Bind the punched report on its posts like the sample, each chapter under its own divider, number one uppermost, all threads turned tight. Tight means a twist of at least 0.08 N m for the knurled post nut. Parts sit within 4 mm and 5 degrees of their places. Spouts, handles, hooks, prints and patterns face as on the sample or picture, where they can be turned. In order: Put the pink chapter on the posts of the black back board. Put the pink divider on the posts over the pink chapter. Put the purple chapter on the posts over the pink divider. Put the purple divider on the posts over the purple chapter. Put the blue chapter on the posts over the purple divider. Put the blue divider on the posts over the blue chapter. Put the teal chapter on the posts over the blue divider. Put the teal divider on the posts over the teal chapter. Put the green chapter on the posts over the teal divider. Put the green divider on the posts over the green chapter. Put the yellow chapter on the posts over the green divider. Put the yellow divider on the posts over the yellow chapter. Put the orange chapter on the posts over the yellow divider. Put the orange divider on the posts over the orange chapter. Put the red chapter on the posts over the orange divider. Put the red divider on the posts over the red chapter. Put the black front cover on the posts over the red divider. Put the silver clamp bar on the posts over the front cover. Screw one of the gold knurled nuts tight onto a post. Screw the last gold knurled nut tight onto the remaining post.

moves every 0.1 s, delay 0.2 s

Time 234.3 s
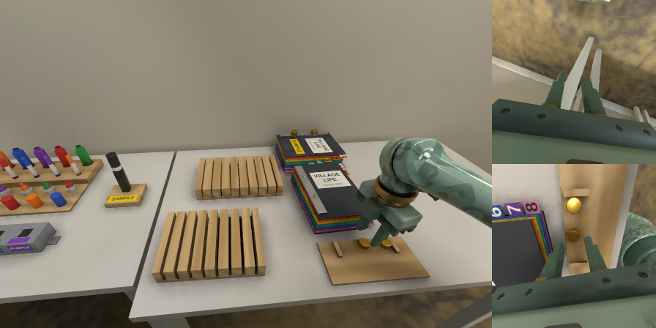C537 R568611324500600500525500403034e619571274 L450670272518595523403521488029e436615186 E488537

R500512499
R500508499
R500504500
hold
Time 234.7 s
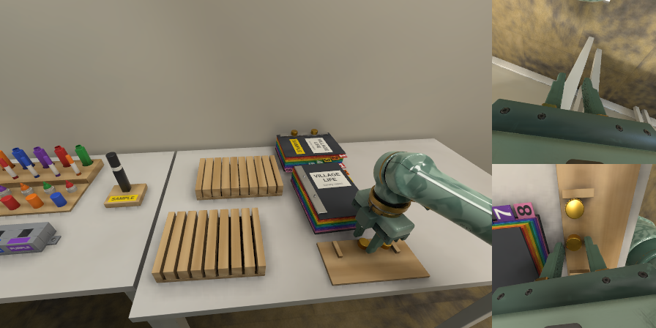C537 R568617324500600500525500403034e618574272 L450670272518595523403521488029e436615186 E488537

hold
R500499499500500500486
hold
hold
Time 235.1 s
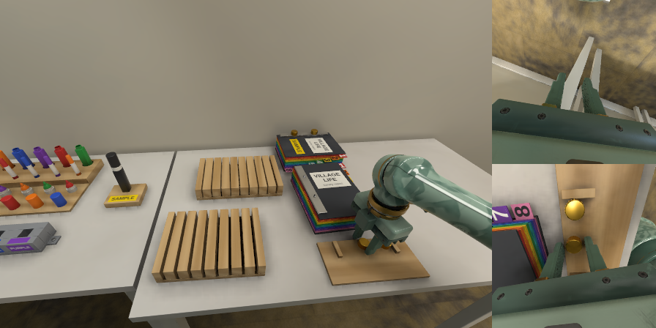C537 R568618324500600500525500403034e618574272 L450670272518595523403521488029e436615186 E488537

hold
hold
R499500500500500500494
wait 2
R500500500
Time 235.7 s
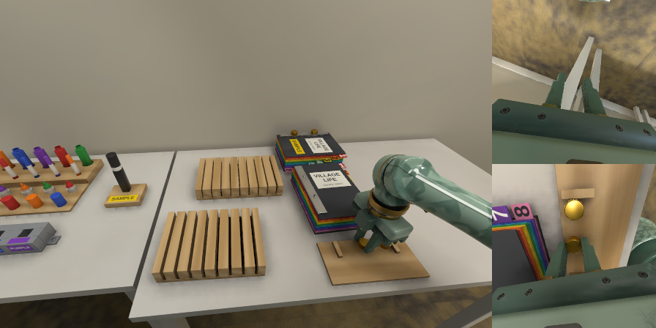C537 R568618324500600500525500403024e618575273 L450670272518595523403521488029e436615187 E488537

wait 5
R500497500
R500493500500499500500e499499502
R500485500500498500500e500495504
R499479501500497500500
R498474502500494500500
